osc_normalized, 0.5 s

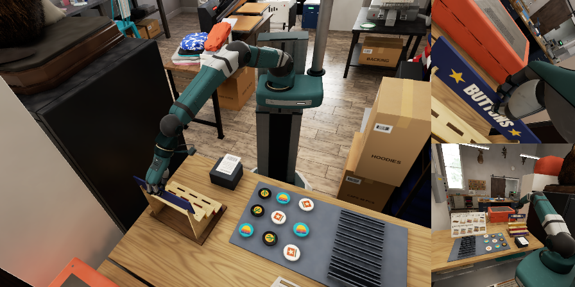R 732 -363 1140, 0 -14 -99, 94 -33 5, 3, tips 16 38 125, 24 56 125, 6 56 125. Base. Camera 1194 41 1845, -69 -26 -68, -23 96 -13

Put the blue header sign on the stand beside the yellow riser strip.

[0.014, -0.001, -0.006, 0.000, 0.000, 0.000, 1.00, 0.001, 0.014, -0.007, -0.005, -0.008, -0.001, 0.002, -0.008, -0.002, 0.000, 0.000, 0.000]
